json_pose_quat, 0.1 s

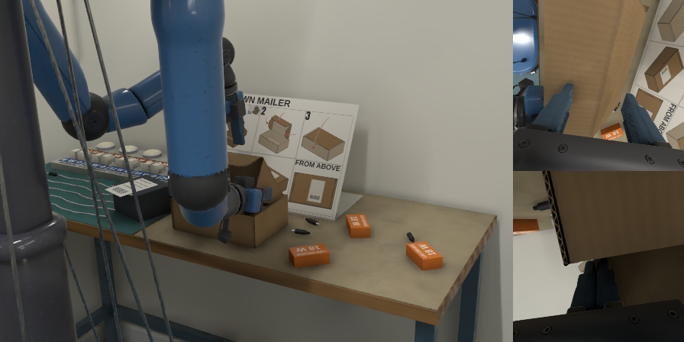R 530 -67 111, 97 -1 -24, 1 100 0, 6. L 523 17 218, 15 0 -99, 99 0 15, 66. Base. Camera -709 -799 670, 81 49 -33, 51 -86 -3
{"right": {"position": [0.530, -0.067, 0.111], "rotation": [0.615, 0.004, 0.788, -0.004], "gripper": 0.006}, "left": {"position": [0.523, 0.017, 0.218], "rotation": [0.052, 0.706, 0.705, 0.055], "gripper": 0.066}, "base": [0.000, 0.000, 0.000]}

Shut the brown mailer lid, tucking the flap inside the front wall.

{"right": {"position": [0.532, -0.067, 0.112], "rotation": [0.612, 0.005, 0.791, -0.003], "gripper": 0.000}, "left": {"position": [0.529, 0.018, 0.189], "rotation": [0.019, 0.707, 0.706, 0.023]}}
